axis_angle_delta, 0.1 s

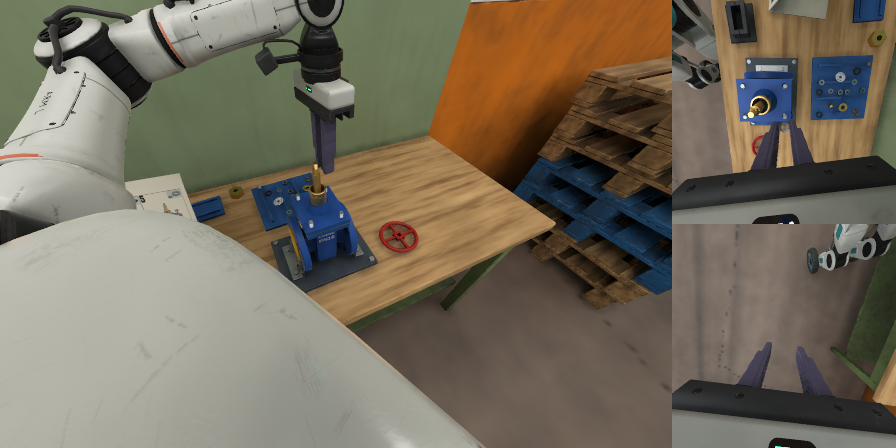R 382 -588 1128, 0 0 -100, 40 92 0, 45. L 437 341 1049, 0 0 -100, 30 95 1, 19. Base. Head 40 49. Camera 130 50 1330, 50 43 -75, 64 -76 0

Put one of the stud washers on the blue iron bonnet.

right position: 0.0 0.0 0.0
left position: 0.1 0.1 -0.5; rotation: -0.87 0.43 -0.24 0.3; gripper: 1.6
base: 0.0 0.0 0.0
